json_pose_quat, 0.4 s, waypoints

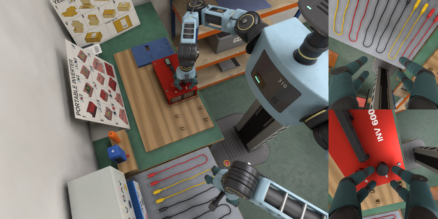R 344 -229 103, 0 0 -100, -95 31 0, 35, tips 18 -25 131, 19 25 131, -19 24 131, -19 -24 130. L 419 242 183, 0 0 -100, 43 -90 0, 66, tips 18 41 131, 19 -41 131, -19 -41 131, -19 41 131. Base. Camera 578 235 896, -10 -43 -90, -93 36 -6
{"right": {"position": [0.344, -0.229, 0.103], "rotation": [0.001, 0.586, -0.810, 0.001], "gripper": 0.035, "thumb": [0.018, -0.025, 0.131], "index": [0.019, 0.025, 0.131], "middle": [-0.019, 0.024, 0.131], "ring": [-0.019, -0.024, 0.130]}, "left": {"position": [0.419, 0.242, 0.183], "rotation": [0.001, 0.976, 0.218, -0.001], "gripper": 0.066, "thumb": [0.018, 0.041, 0.131], "index": [0.019, -0.041, 0.131], "middle": [-0.019, -0.041, 0.131], "ring": [-0.019, 0.041, 0.131]}, "base": [0.000, 0.000, 0.000]}

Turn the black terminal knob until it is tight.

{"right": {"position": [0.341, -0.231, 0.104], "rotation": [0.001, 0.657, -0.753, 0.000], "middle": [-0.019, 0.025, 0.131], "ring": [-0.019, -0.025, 0.131]}, "left": {"thumb": [0.018, 0.042, 0.131]}}
